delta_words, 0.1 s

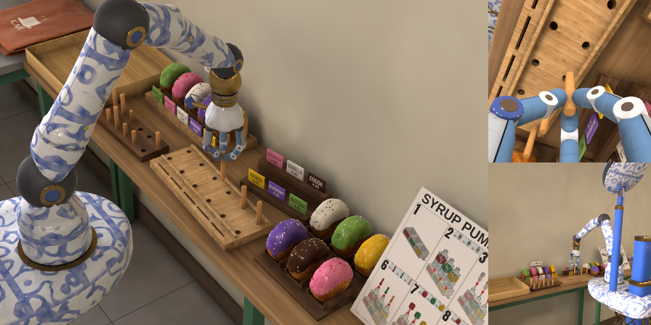R -15 1041 1382, -1 100 1, 84 0 55, 8, tips 0 -12 146, 10 6 146, -11 6 146. Base. Camera 1170, 2 61 79, 100 -3 0

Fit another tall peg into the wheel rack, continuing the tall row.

R right 13 down 16 near 14 tipaway 0 close 8t500505498i494497497m507496496 B500500500
